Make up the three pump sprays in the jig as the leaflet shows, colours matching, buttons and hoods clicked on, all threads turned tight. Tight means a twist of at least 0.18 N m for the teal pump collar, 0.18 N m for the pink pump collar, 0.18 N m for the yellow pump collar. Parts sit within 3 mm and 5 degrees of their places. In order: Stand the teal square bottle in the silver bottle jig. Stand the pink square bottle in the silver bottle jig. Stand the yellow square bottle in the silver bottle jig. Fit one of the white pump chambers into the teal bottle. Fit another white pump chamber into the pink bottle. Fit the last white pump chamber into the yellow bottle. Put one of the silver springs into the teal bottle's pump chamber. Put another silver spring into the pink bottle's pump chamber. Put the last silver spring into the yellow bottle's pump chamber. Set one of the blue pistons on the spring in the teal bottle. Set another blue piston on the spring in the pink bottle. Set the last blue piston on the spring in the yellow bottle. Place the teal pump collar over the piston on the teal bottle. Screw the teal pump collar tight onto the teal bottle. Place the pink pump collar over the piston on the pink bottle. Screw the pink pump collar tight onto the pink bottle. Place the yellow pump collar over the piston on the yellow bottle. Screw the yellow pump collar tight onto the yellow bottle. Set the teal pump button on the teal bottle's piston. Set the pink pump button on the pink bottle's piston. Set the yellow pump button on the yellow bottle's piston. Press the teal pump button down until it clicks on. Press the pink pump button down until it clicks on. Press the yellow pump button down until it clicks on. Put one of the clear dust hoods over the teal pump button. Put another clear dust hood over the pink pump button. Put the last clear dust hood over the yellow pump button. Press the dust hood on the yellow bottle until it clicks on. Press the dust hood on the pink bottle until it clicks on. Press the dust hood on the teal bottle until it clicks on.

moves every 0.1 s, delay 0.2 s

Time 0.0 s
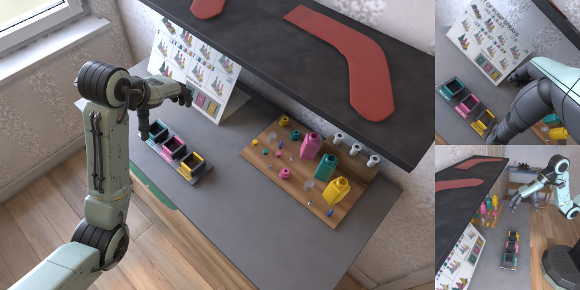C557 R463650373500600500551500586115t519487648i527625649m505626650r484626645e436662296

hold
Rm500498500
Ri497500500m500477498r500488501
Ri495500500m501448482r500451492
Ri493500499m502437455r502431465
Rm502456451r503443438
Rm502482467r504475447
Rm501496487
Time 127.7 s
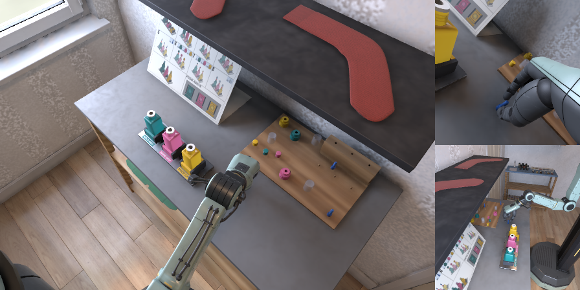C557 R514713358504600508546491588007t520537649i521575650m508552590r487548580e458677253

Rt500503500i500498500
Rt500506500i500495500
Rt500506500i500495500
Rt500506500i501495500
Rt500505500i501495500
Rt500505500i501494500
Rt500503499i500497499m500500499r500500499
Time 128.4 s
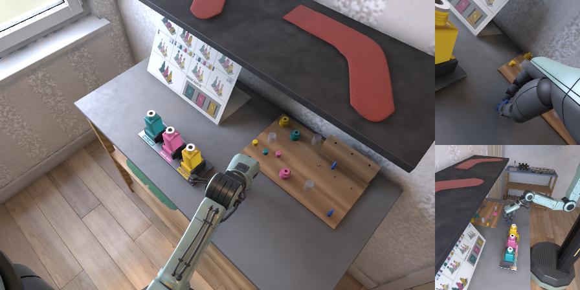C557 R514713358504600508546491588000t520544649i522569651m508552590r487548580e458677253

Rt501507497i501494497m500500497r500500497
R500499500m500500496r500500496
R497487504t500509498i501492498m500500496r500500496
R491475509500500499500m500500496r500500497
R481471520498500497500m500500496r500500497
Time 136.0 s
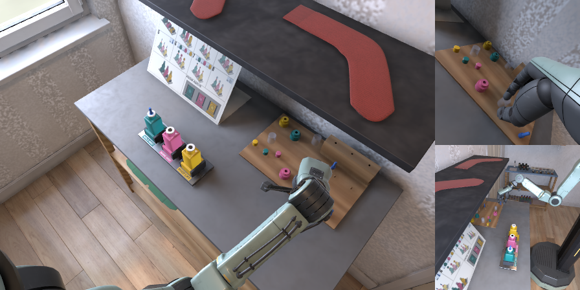C557 R560698344504600509546491588008t520537649i521575651m508552590r487549579e481672265

R538509480
R529508484
R515504491
R504501497
hold
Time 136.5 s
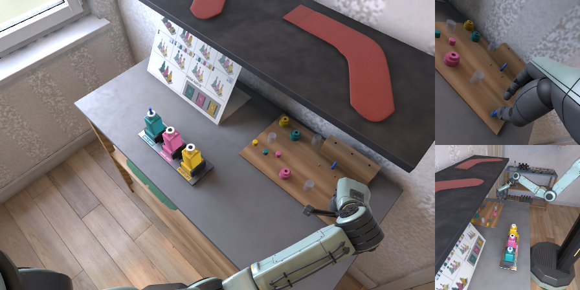C557 R583703331503600509546491588008t520537649i521575651m508552590r487549579e494668265

hold
R498509502
R497518503
R497519502
R498514501
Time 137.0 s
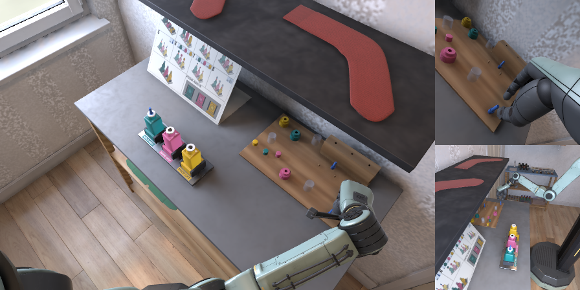C557 R583704332504600509546491588008t520537649i521575651m508552590r487549579e494668265

R499508500
hold
hold
Rt500503500i501497500
Rt500506500i501493500
Rt500506500
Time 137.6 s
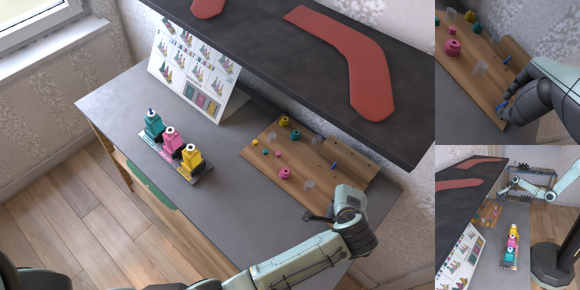C557 R582711332504600508546491588008t520537649i521575651m508552590r487549579e492668264

R499500499t500506500i501493500
Rt500506500i501493500
Rt500501499
Rt500505498i500494498m500500499r500500499
Rt501508497i501493497m500499496r500500496
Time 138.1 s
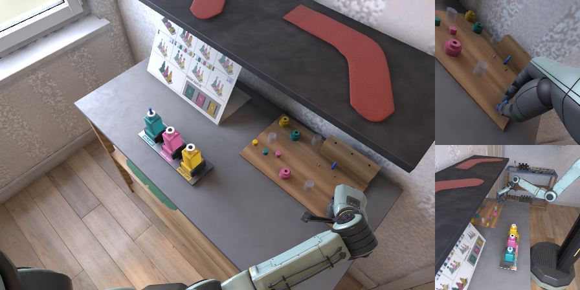C557 R582711332504600508546491588000t520544650i522568652m508552590r487549579e492669264

R500498501
R496488503t501510498i501492498m500500496r500500496
R489479505t501509498m500500496r500500497
R475478512499500499500i501491497m500500496r500500497
R462480519498500498500m500500496r500501497
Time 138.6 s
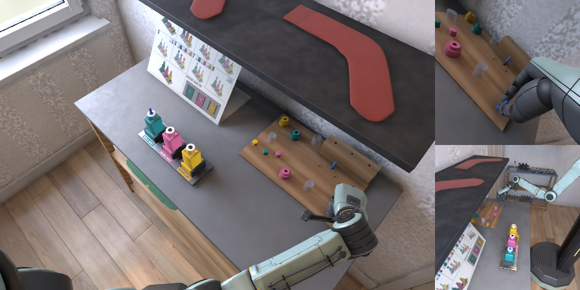C557 R581707333504600509546490588000t519545649i522567651m508552585r487549574e491669264

R455484523498500497500
R453487524498500496500m500501497r500501498
R452489524498499497500
R452489523498499497500
R453490523498500497500
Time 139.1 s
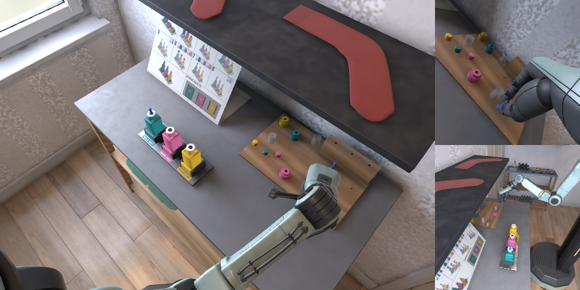C557 R559698344510599505546491588000t519545649i522567651m508553579r487550570e477673264

R453490524499500497500
R453489524499500497500m500501499r500501499
R452490523498500498500
R452490524498499498500
R453490524498499497500
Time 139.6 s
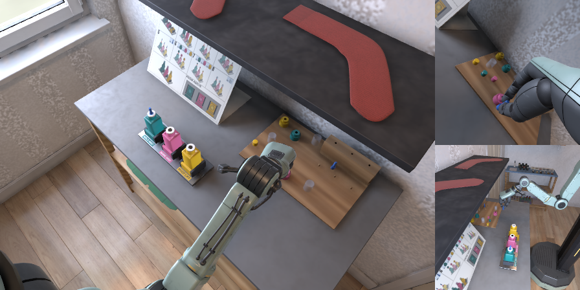C557 R533692356517599502546491588000t519545649i522567651m508554578r487551570e467675265

R453489524498500497500
R452489524499500497500
R452490524499500497500
R452490523498500497500
R453490523498499497500
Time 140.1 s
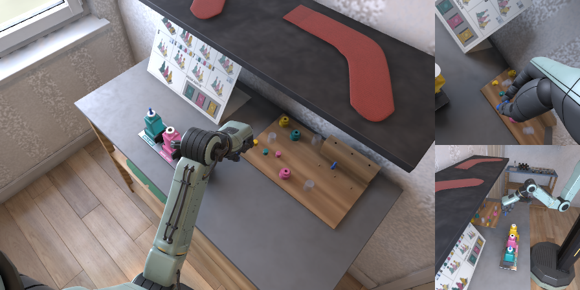C557 R509687368523597499545491589000t519545649i522567651m508554578r487551569e462674269

R453490524498499497500
R452490524498500497500
R451491523498500497500
R451493523498500498500
R453495523498500498500
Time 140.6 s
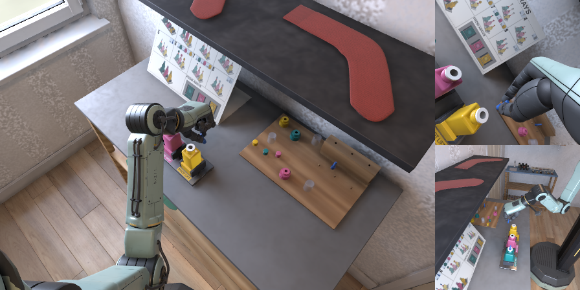C557 R481681382530595495544491589000t519545649i522567651m508554578r487551569e454670284

R460499519
R470503514
R484503508500499500500
hold
hold
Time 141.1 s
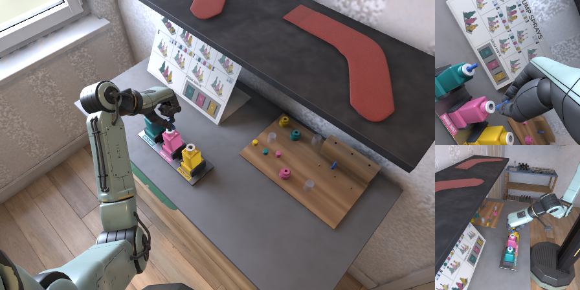C557 R460680392533594492544492589000t519545649i522567651m508554578r487551569e447666293

hold
R500500499
R499500498499500501500
R499502498t502508498
R500503498
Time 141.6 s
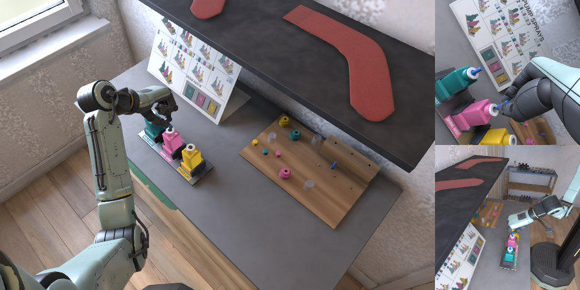C557 R459680393533594493544492590000t519545649i522567651m508554578r487551569e446666293

R500504499
hold
R499501500501501502500
R500501500502501505500
R504501498504500509500
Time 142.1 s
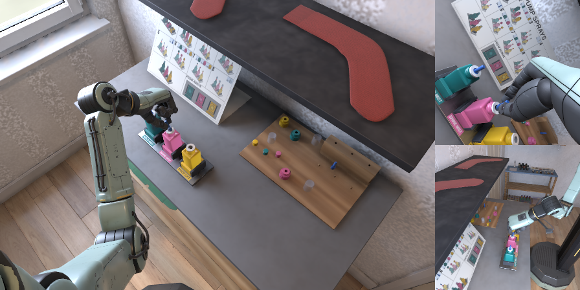C557 R459681392532595492544493590000t520545649i522567651m508554578r487551569e446666292

R507500496507500513500
R508501495508500515500
R507501496507500515500
R505501497505500510500
R503500499503500505500
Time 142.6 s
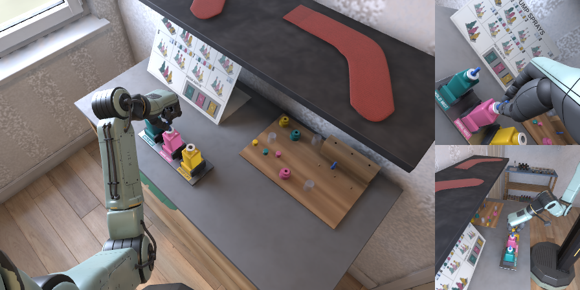C557 R460682391514599501546493589000t520545649i522567651m508554578r487551569e451669287

R501501500501500502500
hold
hold
hold
R500502500t501504499i501496499
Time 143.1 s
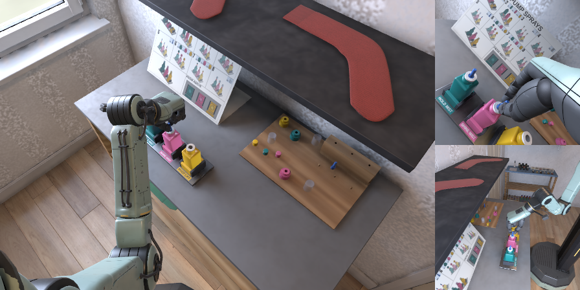C557 R461682391503600506546493588000t520545649i522567651m508554578r487551569e453670284

R500504500t501500500i500499500
R500505500t500499500i500501500
R500504499
R500503499t500499500i500501500
R500501500t500499500i500501500
R500499500t500495499i499505499m500500501r500500501
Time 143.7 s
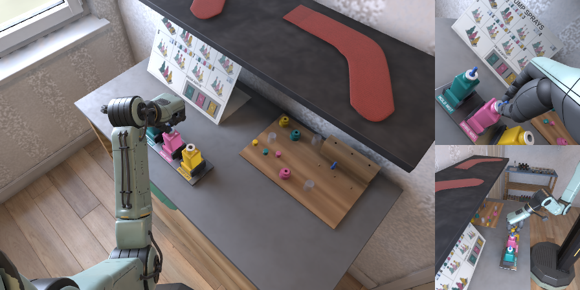C557 R461684391504600506546493588000t520543649i522568651m508554578r487551569e453671283

R501497500t500493499i499508499m500499506r500498505
R504490498t500495500i499506500m500500505r500499506
R509483496500501500500t500498500i500503500m500499507r500499506
R521486494501505500500m500499506r500499505
R534493492502510501500t500501500r500499504
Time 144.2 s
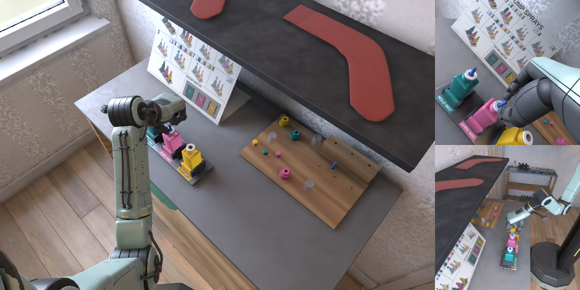C557 R462683390504600506546493588008t519537649i521575650m508553582r487550574e453670284

R542501492502515501500m499500503
R544505493502517500500
R545508493502518500500
R546509493502518500500
R547509493502518500500
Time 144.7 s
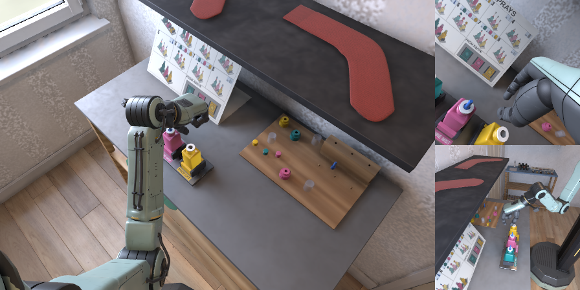C557 R482680386504600509566491575008t520537649i521576650m508552589r487549579e458671282

R547509493502518499500
R546509493503518499500
R546509493503518500500
R546509493502518500500
R547509494502518500500
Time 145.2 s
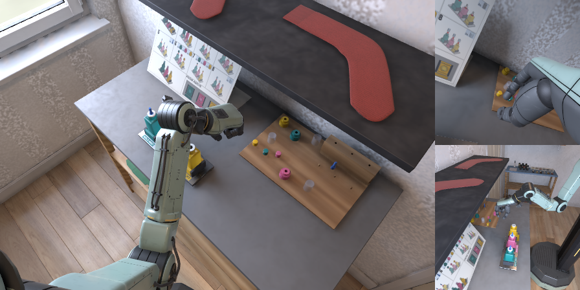C557 R508685383506599512587489547008t520537649i521576650m507552589r487549579e464670283

R547509494502518499500
R546510493502517499500
R546509493503517500500
R547509493503518500500
R547509494502518499500
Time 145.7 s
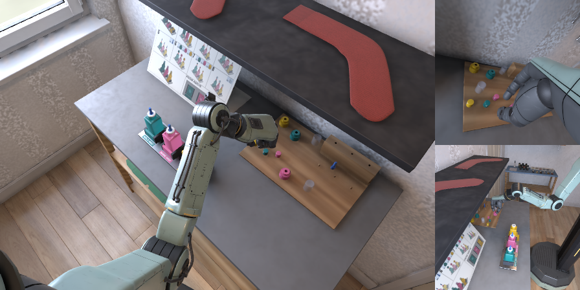C557 R534691379509599513598489515008t519537649i521576650m507552589r487549579e471668288

R546510494502518499500
R546509494503518500500
R547509494503518500500
R546509494502518500500
R545509494502517500500
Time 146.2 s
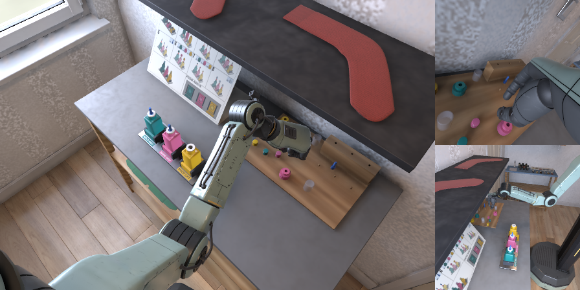C557 R560696375513598514598490481008t520537649i521576650m507552589r487549579e483661296

R545509494502517499500
R543509494502516500500
R538509495502511500500
R532508496
R520505497
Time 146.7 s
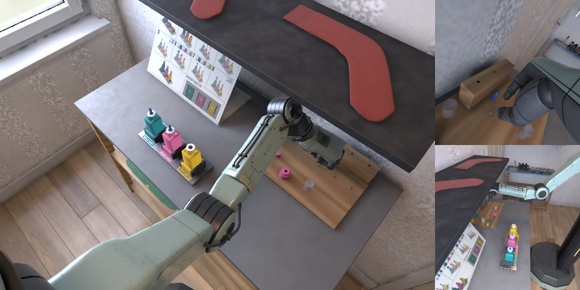C557 R585701372517598513587492451008t520537649i521576650m507552589r487549579e498647306

hold
hold
R499500501
hold
hold
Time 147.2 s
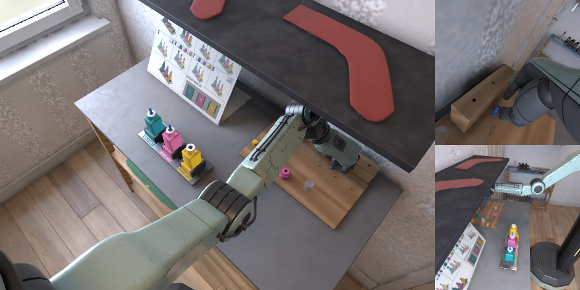C557 R592703370517598513586491450008t520537649i521576650m507552589r487549579e501645307

R501507502
R501516503
R501519503
R501515502
R501508501
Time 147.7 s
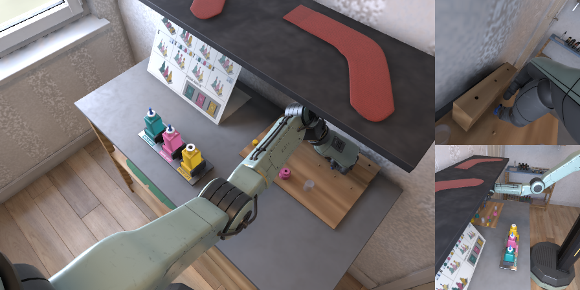C557 R592707371517598513586491450008t520537649i521576650m507552589r487549579e502643308

hold
R500499500
hold
Rt500502500i500499500
Rt500505500i500495500
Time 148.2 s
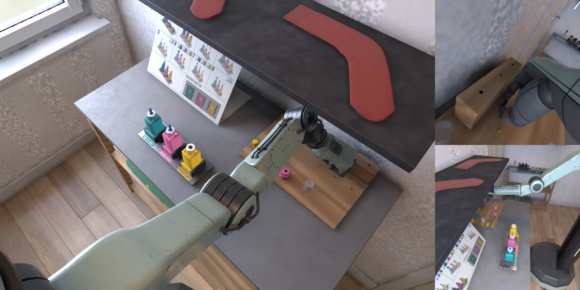C557 R593711372517598513586491450008t519537649i521576650m507552589r487549579e503641309

Rt500506500
Rt500505500i500494500
Rt500505500i501495500
R501500500t500505500i501494500
Rt500501499i500498499
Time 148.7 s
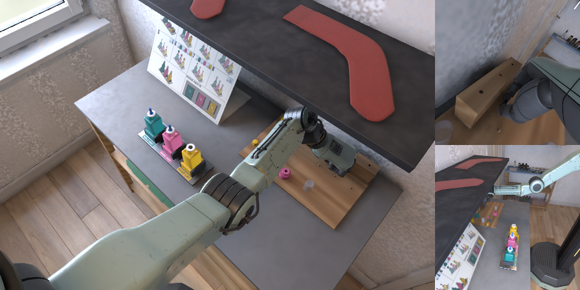C557 R593711372517598513586491450000t520543649i521570651m507552589r487549579e503641309

Rt500505498i500495498m501500499r500500499
R499500500t501507497i501493497m501500496r500500496
R497491500
R494480500m500500496r500500496
R485477501499497500500m500500496r500500497
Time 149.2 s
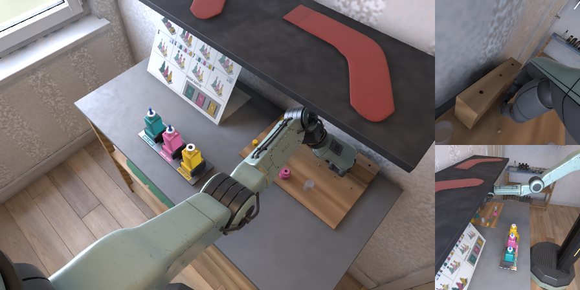C557 R592709372517598513586491450000t520545648i522567650m508552586r487549576e502642309

R475481501498493500500m500500496r500500497
R468486501497490500500m500500496r500501497
R463488502496487499500
R458488502495485499500m500501497r500501498
R453488502495484500500
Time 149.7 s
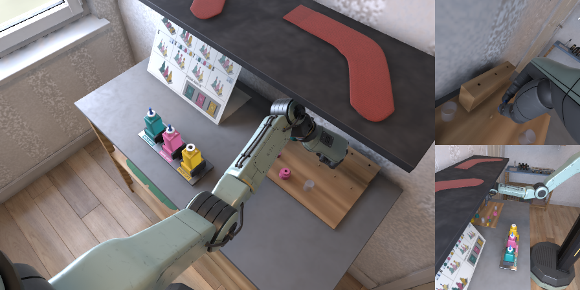C557 R581700372517598512591490460000t520545648i522567650m508553580r487549572e494651304

R450488502495483500500r500501498
R449489502495483500500
R450489503495483500500
R449489503495482500500
R449489502495482500500
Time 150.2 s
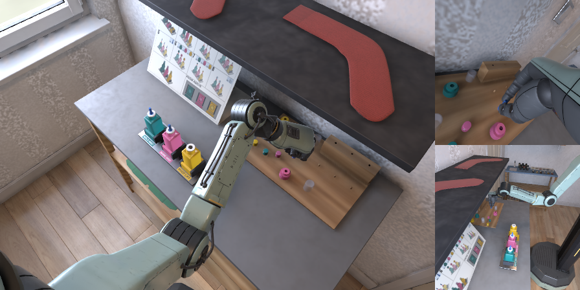C557 R554693373515599508599486491000t520545648i522567650m508554578r487551569e479663294

R449489502495482500500
R449489503495483500500
R449489503495483500500
R448489503495482500500
R448489503495482500500
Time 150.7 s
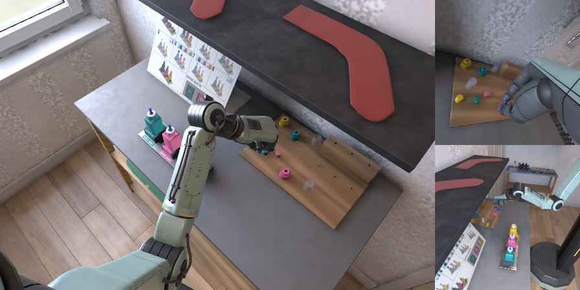C557 R524686374515599504595485528000t520545648i522567650m508554578r487551569e466670284

R448490503495483501500
R449490503495483501500
R449490503494482500500
R450492503494482500500
R452494502495484500500
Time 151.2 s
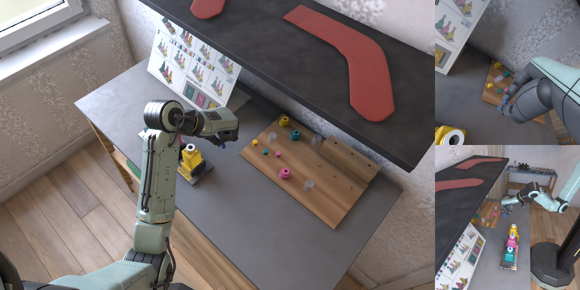C557 R499681375515599500582488555000t520545648i522567650m508554578r487551569e460671282

R458499502497489501500
R466503502
R481503501
hold
hold
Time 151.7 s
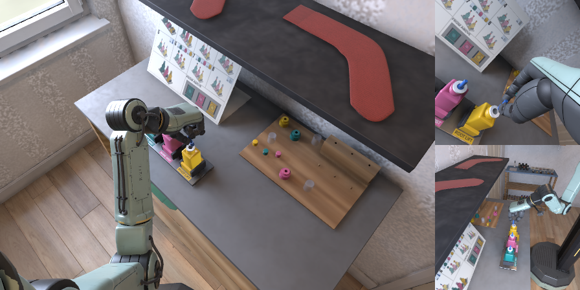C557 R476679376516599497570491571000t520545648i522567650m508554578r487551569e453671281

hold
hold
R500502500
R500505499499500501500
R500505499
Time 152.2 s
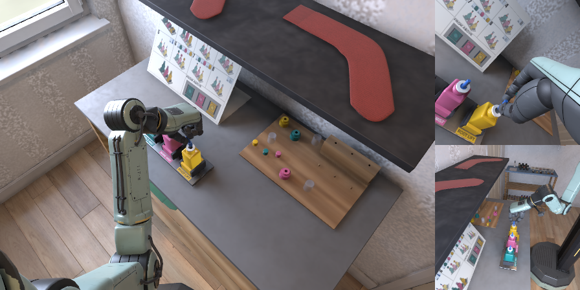C557 R476679376515599497570492571000t520545648i522567650m508554578r487551569e453671281

hold
R499501500501500502500
R500501500504500504500
R503501498507500507500
R505501495510500510500
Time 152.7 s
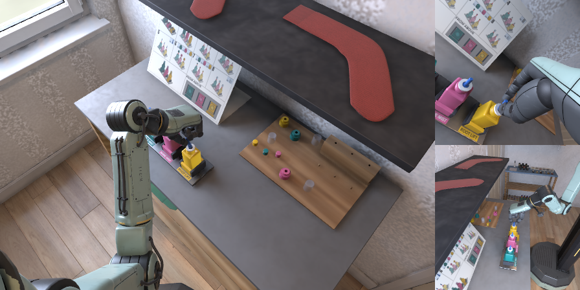C557 R476681376512599497570493571000t520545648i522567650m508554578r487551569e454672281

R506501493512500511500
R506502493512500511500
R504502495509500508500
R503501497505500504500
R501500499502500502500
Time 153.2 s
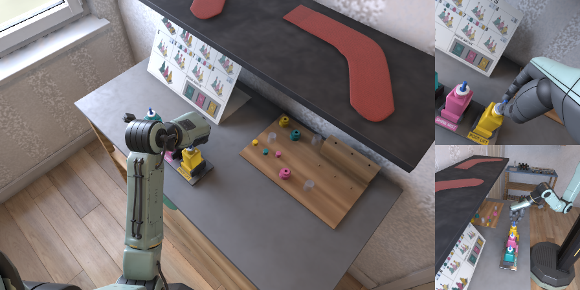C557 R478682374493598518571493570000t520545648i522567650m508554578r487551569e457675268

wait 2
R500500500
Rt501505499i501496499
R500503500t500502500i500499500
R500505500t500499500i500501500
R500505500
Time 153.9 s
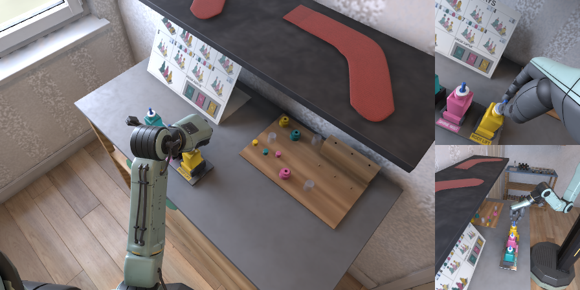C557 R478682374491598520571493570000t520545649i522568650m508554578r487551569e457675266

R500504500t500499500
Rt500499500i500501500
Rt500497500i499503500
R500499500t500493500i499507500m500500502r500499503
R501497500t500490500i499510500m500498505r500499506
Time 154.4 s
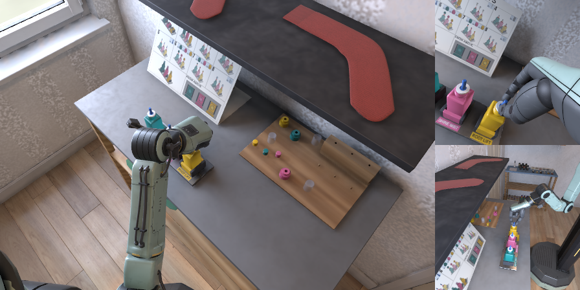C557 R478684374491598520571493570000t519542649i522570650m508554578r487551569e457675265

R504488499t500489500i499511500m500500504r500498507
R510481498t500489500i498511500m500500503r500499506
R523484501498500499500t500491500i499509500m500500503r500499504
R536493504497499498500m500500503r500500503
R544503510497498499500i500503500m499500503
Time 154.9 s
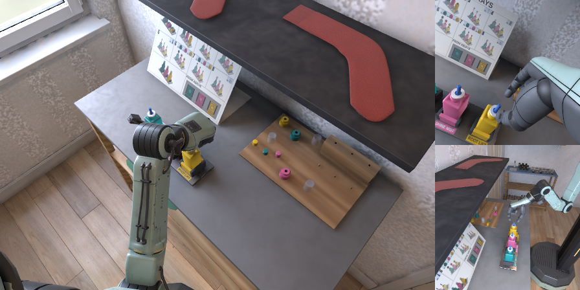C557 R483678374492598519571493570024t519526649i520586650m508553584r487548578e459675269

R548510515497498499500m499500503
R548514517497498498500m500500503
R546515517497499497500
R546516518498499497500m500500502
R546516518498498498500
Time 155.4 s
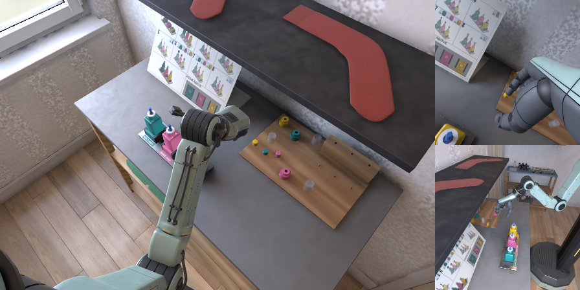C557 R509683381494599512569496573028t519524649i520589650m508552588r487549579e468671280

R546517518498498498500
R546517518498499498500
R546517518497499498500
R546517518497499497500
R546517519498498497500
